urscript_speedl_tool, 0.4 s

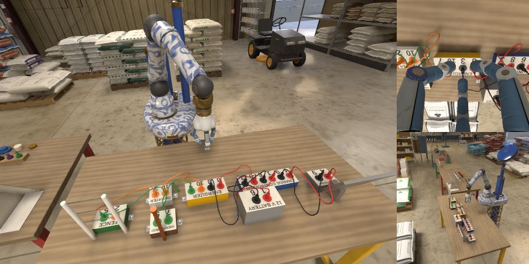R 0 487 573, 0 100 0, 94 0 -34, 28, tips 0 -22 146, 20 11 147, -19 11 147. Base. Camera 714, -3 60 80, 100 6 0

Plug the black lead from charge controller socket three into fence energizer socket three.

speedl(in_tool([0.044, -0.025, -0.034, 0.00, 0.00, 0.00]), a=5)
rq_move(204)
set_thumb([0.000, 0.000, 0.000])
set_index([0.000, 0.000, 0.000])
set_middle([0.000, 0.000, 0.000])
set_base([0.000, 0.000, 0.000])
